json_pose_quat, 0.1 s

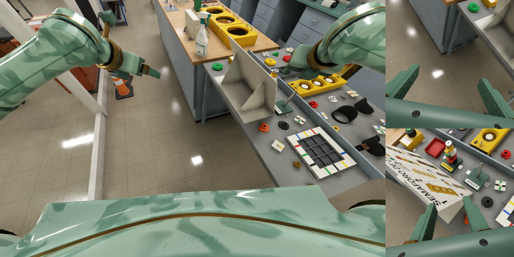R 480 -376 318, 58 -26 -77, -42 -91 -1, 44. L 522 140 317, 61 -32 -73, -46 -89 0, 98. Base. Camera 108 -4 588, 53 -3 -85, -6 -100 0
{"right": {"position": [0.480, -0.376, 0.318], "rotation": [0.069, 0.918, -0.203, 0.334], "gripper": 0.044}, "left": {"position": [0.522, 0.140, 0.317], "rotation": [0.088, 0.904, -0.219, 0.357], "gripper": 0.098}, "base": [0.000, 0.000, 0.000]}

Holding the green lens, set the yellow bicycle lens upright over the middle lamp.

{"right": {"position": [0.480, -0.377, 0.318]}, "left": {"position": [0.522, 0.139, 0.317]}, "base": [0.022, 0.011, -0.027]}
